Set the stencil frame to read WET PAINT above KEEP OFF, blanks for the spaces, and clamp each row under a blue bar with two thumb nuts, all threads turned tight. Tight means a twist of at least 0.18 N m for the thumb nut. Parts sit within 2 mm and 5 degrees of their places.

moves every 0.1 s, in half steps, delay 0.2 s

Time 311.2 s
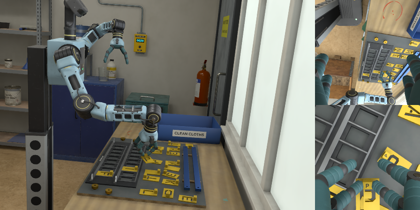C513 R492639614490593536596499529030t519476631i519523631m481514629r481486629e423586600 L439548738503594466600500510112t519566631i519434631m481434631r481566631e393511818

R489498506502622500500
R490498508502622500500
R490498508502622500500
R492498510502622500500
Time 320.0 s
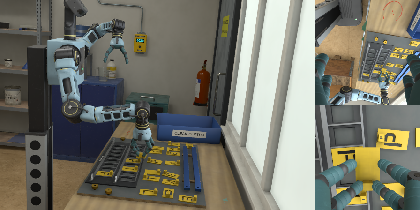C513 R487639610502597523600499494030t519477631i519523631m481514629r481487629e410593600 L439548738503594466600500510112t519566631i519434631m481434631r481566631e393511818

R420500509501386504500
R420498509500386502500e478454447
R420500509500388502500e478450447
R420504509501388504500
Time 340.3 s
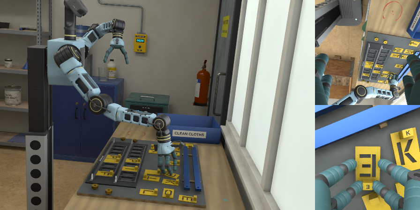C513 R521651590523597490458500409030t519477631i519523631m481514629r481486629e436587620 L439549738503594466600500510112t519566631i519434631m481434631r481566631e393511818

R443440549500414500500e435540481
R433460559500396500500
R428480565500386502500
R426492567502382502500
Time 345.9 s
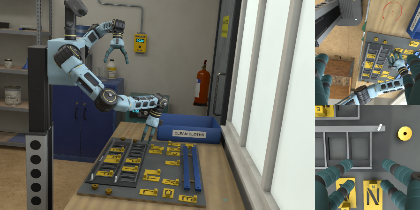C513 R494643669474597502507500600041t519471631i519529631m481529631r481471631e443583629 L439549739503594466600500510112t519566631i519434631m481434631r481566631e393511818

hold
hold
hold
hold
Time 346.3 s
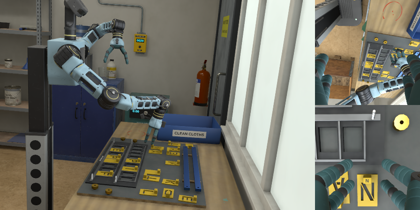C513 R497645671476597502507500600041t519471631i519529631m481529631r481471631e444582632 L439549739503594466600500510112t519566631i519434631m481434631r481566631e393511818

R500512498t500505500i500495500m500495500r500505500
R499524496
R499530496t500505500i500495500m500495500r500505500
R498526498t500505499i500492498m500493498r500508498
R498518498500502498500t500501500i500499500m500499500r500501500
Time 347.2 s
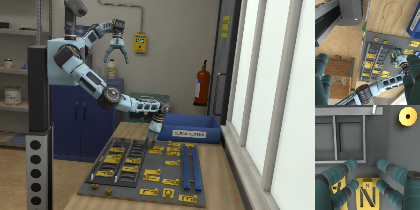C513 R497650671476597502508500600028t519477631i519522631m481522630r481478631e444583634 L439549739503594466600500510112t519566631i519434631m481434631r481566631e393511818

hold
hold
hold
R497498497
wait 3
Rm500492500r500508500
Rm500487496r500513496
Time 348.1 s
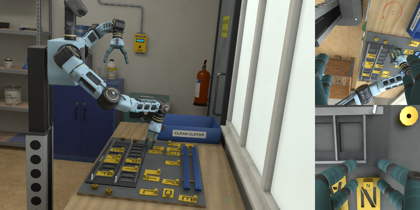C513 R497650670476597502508500600030t519477631i519523631m481523631r481477631e444583634 L439549739503594466600500510112t519566631i519434631m481434631r481566631e393511818

Rm500487496r500513496
Rm500487495r500513495
Rm500487495r500513495
hold
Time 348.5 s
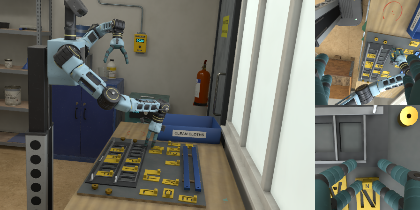C513 R497650670476597502508500600030t519477631i519523631m481514629r481486629e444583634 L439549739503594466600500510112t519566631i519434631m481434631r481566631e393511818

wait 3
R497470484500514500500
R495442466500532500500
R490430437502560500500
R485438411502584500500
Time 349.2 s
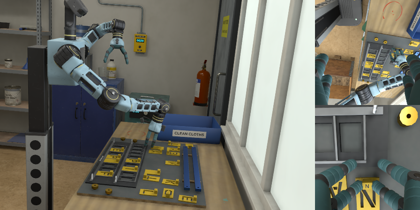C513 R497650670476597502509500600030t519477631i519523631m481513629r481486629e444583633 L439549739503594466600500510112t519566631i519434631m481434631r481566631e393511818

R483460393500602500500
R481478385500612502500
R483492383500616502500
R483496383500616502500
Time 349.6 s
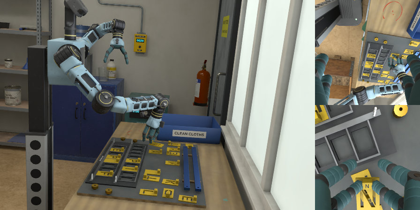C513 R496640659480597512547499588030t519477631i519523631m481513629r481486629e438585619 L439549739503594466600500510112t519566631i519434631m481434631r481566631e393511818

R481498385500614500500
R481498385500614500500
R481500385500614500500
R482500387500614500500
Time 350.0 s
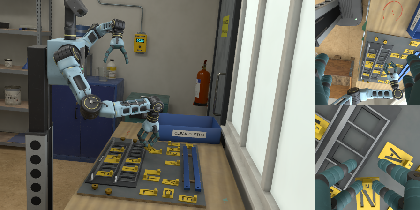C513 R494639640490597522591500542030t519477631i519523631m481513629r481486629e426589607 L439549739503594466600500510112t519566631i519434631m481434631r481566631e393511818

R482500387498614500500
R482498389498614500500
R482498389498616500500
R482498389500616500500
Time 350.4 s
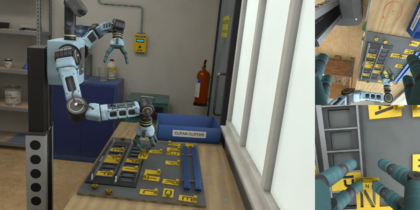C513 R492639622505597524598500479030t519477631i519523631m481513629r481486629e413590599 L439548738503594466600500510112t519566631i519434631m481434631r481566631e393511818

R482500389500616500500
R482500389500614500500
R483504391498614500500
R484512397498610502500
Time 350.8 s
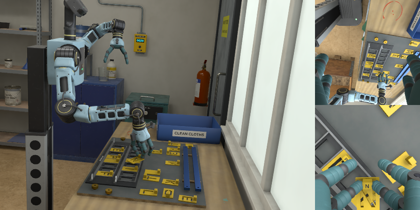C513 R490639604518597516565500424030t519477631i519523631m481513629r481486629e403592597 L439548738503594466600500510112t519566631i519434631m481434631r481566631e393511818

R485532413498592502500
R488548437498570500500
R492544463498542500500
hold
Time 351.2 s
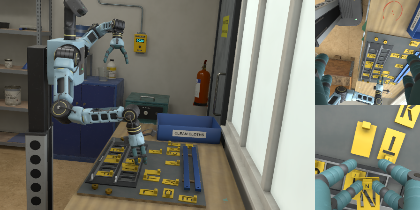C513 R488641586524597503510501401030t519477631i519523631m481513629r481486629e400594599 L439548738503594466600500510112t519566631i519434631m481434631r481566631e393511818

hold
hold
hold
hold
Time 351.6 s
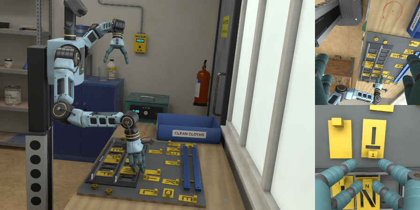C513 R487646581524597499492501400030t519477631i519523631m481513629r481486629e400595601 L439548738503594466600500510112t519566631i519434631m481434631r481566631e393511818

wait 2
R500498502
hold
R498498502
hold
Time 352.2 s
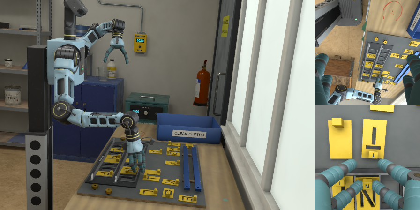C513 R487646581524597498492500400030t519477631i519523631m481513629r481486629e400595601 L439548738503594466600500510112t519566631i519434631m481434631r481566631e393511818

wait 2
R500504500500502502500
R500508500
R500510500503502503500
R498510500
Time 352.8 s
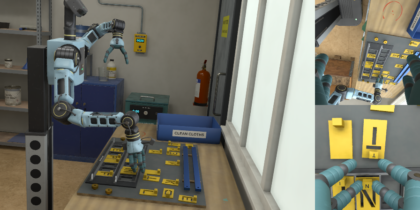C513 R487647581523597498491500400030t519477631i519523631m481513629r481486629e400595601 L439548738503594466600500510112t519566631i519434631m481434631r481566631e393511818

R498510500
R498510500500500500500
hold
hold
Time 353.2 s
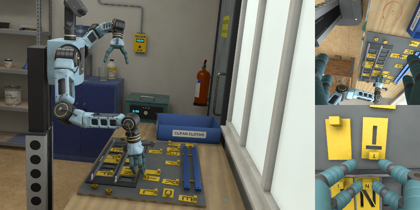C513 R488649581522598499491501400030t519477631i519523631m481513629r481486629e401595601 L439549738503594466600500510112t519566631i519434631m481434631r481566631e393511818

hold
R498500500
hold
hold
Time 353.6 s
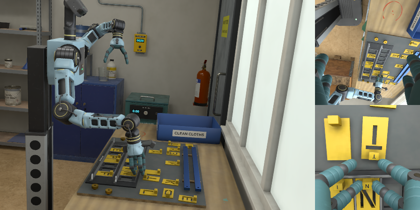C513 R488649581522598499491501400030t519477631i519523631m481513629r481486629e401595601 L439548738503594466600500510112t519566631i519434631m481434631r481566631e393511818

R498498500m500494498r500506498
R498496500m500501500r500500501
Rt500498500i500502500m500502500r500498500
R502492500t500495500i500505500m500504500r500496500
R521478493499504506500t500494500i500506500m500511501r500489500
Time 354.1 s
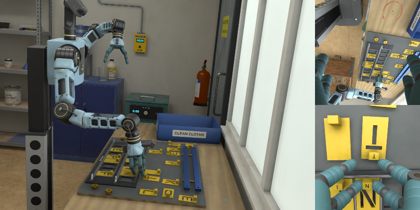C513 R488649581522598499491501400030t519477631i519523631m481514629r481485630e401595601 L439548738503594466600500510112t519566631i519434631m481434631r481566631e393511818

R544464486501506512500t500496500i500504500m500512501r500488501
R561474481501510516500m500510501
R567490477502510518500
R548502484501508514500m500503501
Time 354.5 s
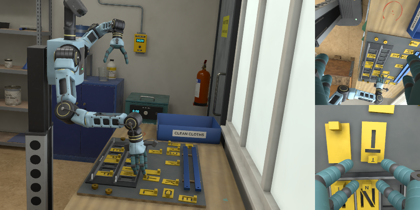C513 R490647581519598499489501401041t519471631i519528631m481523630r481477630e406594601 L439548738503594466600500510112t519566631i519434631m481434631r481566631e393511818

Rr500498500
hold
hold
R498496500
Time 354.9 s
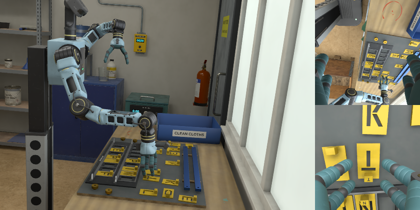C513 R499646578510599499485501401041t519471631i519529631m481529631r481472631e420589602 L440549738503594466600500510112t519566631i519434631m481434631r481566631e393511818

hold
hold
R500512502t500505500i500495500m500495500r500504500
R498522502498500500500
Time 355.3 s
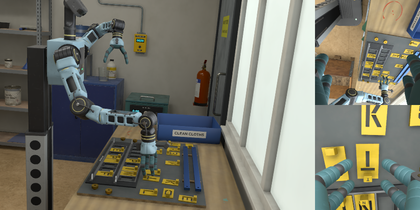C513 R499646578511599499485501401041t519471631i519529631m481529631r481471631e420588602 L439548738503594466600500510112t519566631i519434631m481434631r481566631e393511818

R498526500t500505500i500495500m500495500r500504500
R498524500r500503500
R498516500t500507499i500490498m500490498r500510498
Rt500502500i500497500m500497500r500502500
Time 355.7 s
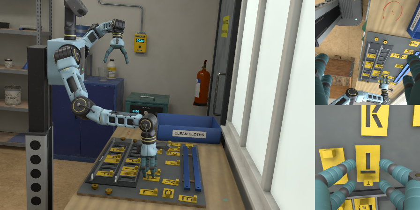C513 R499649578510599498485500401032t519476631i519524631m481525631r481474631e421589602 L439549738503594466600500510112t519566631i519434631m481434631r481566631e393511818

Rt500499500i500502500m500501500
Rm500504501
hold
hold
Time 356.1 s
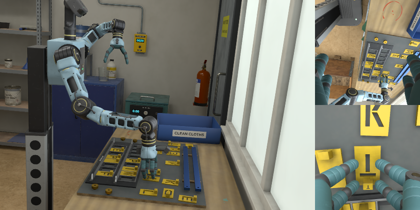C513 R499651577510599498485500401025t519479631i519520631m481520631r481479630e421589603 L439548738503594466600500510112t519566631i519434631m481434631r481566631e393511818

Rm500492500r500507500
Rm500487496r500513496
Rm500487496r500513496
Rm500487495r500513495
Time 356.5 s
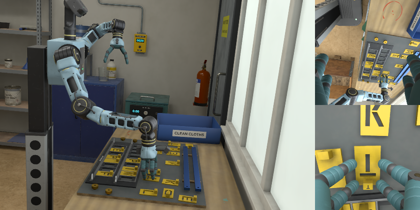C513 R499651578510599498485500401030t519477631i519523631m481519631r481481631e421589603 L439548738503594466600500510112t519566631i519434631m481434631r481566631e393511818

Rm500487494r500513494
hold
Rm500488495r500512495
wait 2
R494468501500484500500
R489440498500466500500
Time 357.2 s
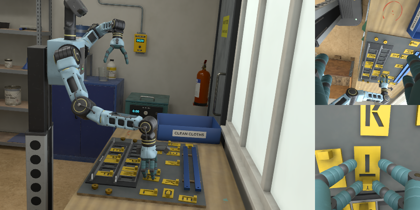C513 R499651578510599498485500401030t519477631i519523631m481513629r481486629e421589603 L439548738503594466600500510112t519566631i519434631m481434631r481566631e393511818

R483430496500438500500
R476440493500414500500
R472462492500394500500
R472480492500386500500
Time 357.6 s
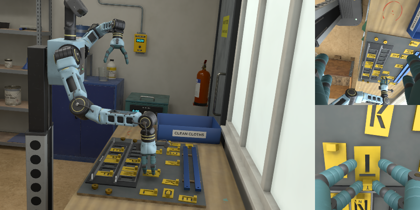C513 R499644577511599499500499400030t519477631i519523631m481513629r481486629e419588600 L439549738503594466600500510112t519566631i519434631m481434631r481566631e393511818

R471492490500382500500
R472496492502382500500
R471498490500382502500
R469498490500382502500
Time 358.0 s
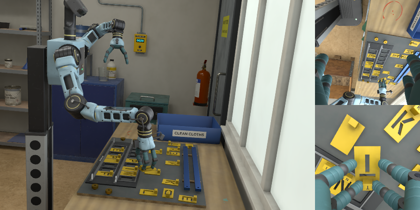C513 R494640576509599505557499418030t519477631i519523631m481513629r481486629e415585594 L439548738503594466600500510112t519566631i519434631m481434631r481566631e393511818

R470498492500382500500
R470498492500382500500
R472498492500382500500
R472498492500382500500
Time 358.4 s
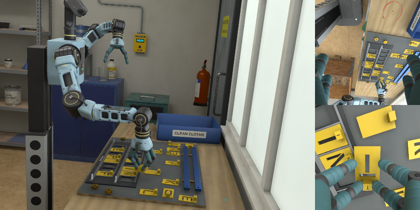C513 R490640574504599509595499470030t519477631i519523631m481513629r481486629e414581590 L439548738503594466600500510112t519566631i519434631m481434631r481566631e393511818

R472498494500382500500
R470498492500382502500
R470498492500382502500
R470498494500382502500
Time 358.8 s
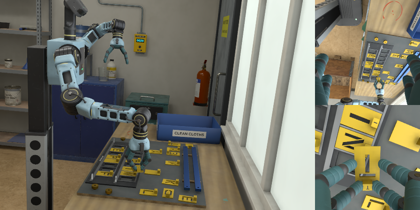C513 R485640573497600510594499535030t519477631i519523631m481513629r481486629e413578587 L439548738503594466600500510112t519566631i519434631m481434631r481566631e393511818

R472502494500384500500
R472510494500388500500
R476530495500406500500
R481546496500430502500
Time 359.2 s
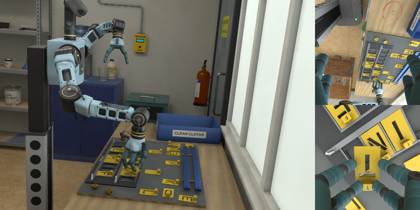C513 R481640572492599506553500585030t519477631i519523631m481513629r481486629e411574584 L439548738503594466600500510112t519566631i519434631m481434631r481566631e393511818

R487540499500458500500
hold
R496508501500492500500
hold
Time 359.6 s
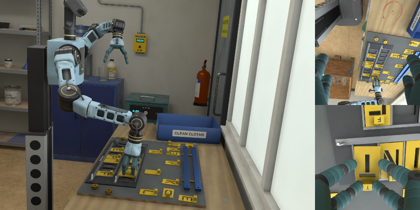C513 R478646570490599502511500599030t519477631i519523631m481513629r481486629e410574583 L439548738503594466600500510112t519566631i519434631m481434631r481566631e393511818

hold
hold
R498502500500500502500
R498506500501498504500
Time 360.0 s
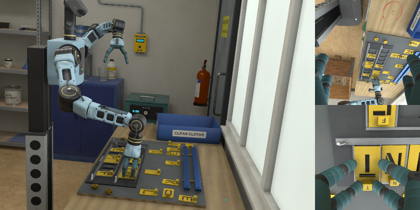C513 R478647570489599501507499600030t519477631i519523631m481513629r481486629e410574583 L439548738503594466600500510112t519566631i519434631m481434631r481566631e393511818

R498510500
R498510502
R498512502
R498510502
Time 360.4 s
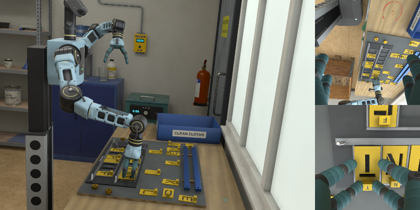C513 R478648570488599502507499600030t519477631i519523631m481513629r481486629e411575584 L439548738503594466600500510112t519566631i519434631m481434631r481566631e393511818

hold
hold
hold
hold
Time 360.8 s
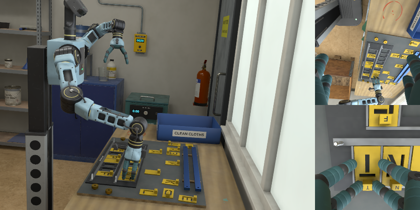C513 R478650570488599502506499600030t519477631i519523631m481513629r481486629e412576585 L439548738503594466600500510112t519566631i519434631m481434631r481566631e393511818

R498498500m500494498r500506498
Rm500501500r500501500
R498496500t500498500i500502500m500502500r500498500
R498490500t500495500i500505500m500504500r500496500
R496466501t500494500i500506500m500511501r500489501
R496440501t500496500i500504500m500512501r500488501
R496432501r500491501
R497440503m500505501r500494501
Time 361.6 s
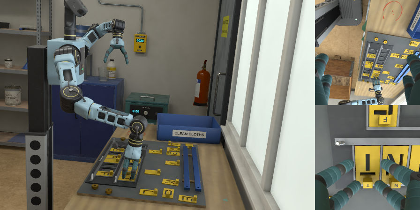C513 R478647570488599502506499600040t519472631i519528631m481521630r481479630e411575584 L439549738503594466600500510112t519566631i519434631m481434631r481566631e393511818

R498462502m500503501
hold
hold
hold
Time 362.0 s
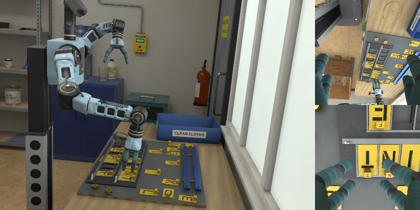C513 R478639570488599501506499600042t519471631i519529631m481528631r481472631e409571581 L439548738503594466600500510112t519566631i519434631m481434631r481566631e393511818

hold
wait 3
B500500506
B500499516
B499498529
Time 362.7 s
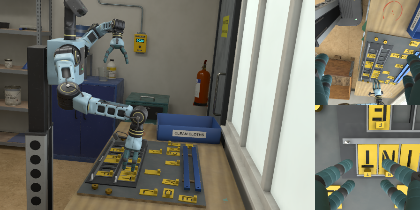C513 R478638570488599502506499600042t519471631i519529631m481529631r481471631e410571581 L439548738503594466600500510112t519566631i519434631m481434631r481566631e393511818

B499498540
B498498550
R497496503 B498497558
B498496566
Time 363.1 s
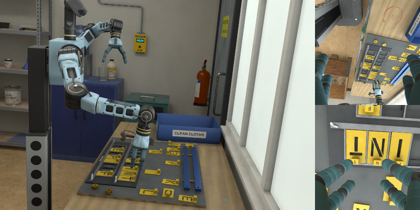C513 R487638579488599501499499600042t519471631i519529631m481529631r481471631e418571584 L436548743506594466598500517112t519566631i519434631m481434631r481566631e383511819

B499496572
B498496576
B498496578
B498496579
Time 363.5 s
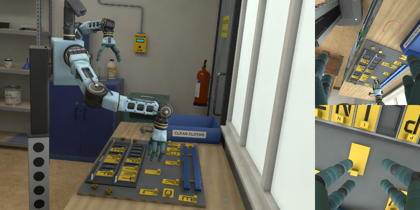C513 R506638602488599498480499598042t519471631i519529631m481529631r481471631e438571594 L425548754512594468593500536112t519566631i519434631m481434631r481566631e359511818

B498496578
B498496574
B498496569
B498497562
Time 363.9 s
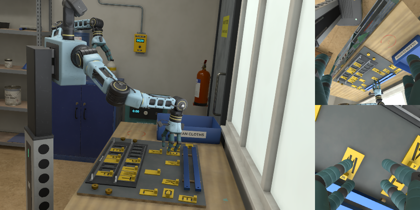C513 R524638635488599495457499590042t519471631i519529631m481529631r481471631e459571612 L409548764519594472582500557112t519566631i519434631m481434631r481566631e330511811

B499498554
B499498544
B499498533
B499499522
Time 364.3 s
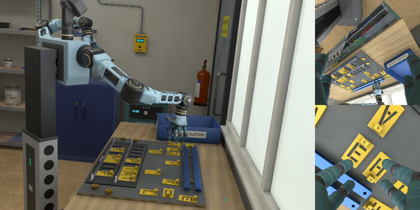C513 R532638664489599493441499581042t519471631i519529631m481529631r481471631e473571629 L395548769524594476570500571112t519566631i519434631m481434631r481566631e309511800

B500499510
hold
hold
hold
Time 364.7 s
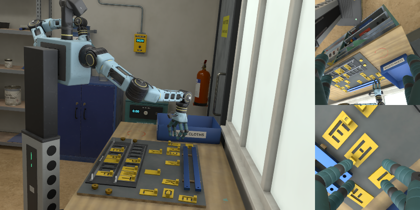C513 R534638676490599492435499576042t519471631i519529631m481529631r481471631e477571636 L390548770526594477565500576112t519566631i519434631m481434631r481566631e301511795

hold
hold
R490498508500514500500
R481498516500530498500
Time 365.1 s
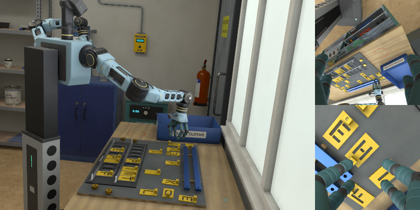C513 R534638675490599493436499576042t519471631i519529631m481529631r481471631e477571636 L390548770526594477565500576112t519566631i519434631m481434631r481566631e301511795

R468498533500556498500
R457500546502578498500
R449504556502592498500
R445512557500596498500
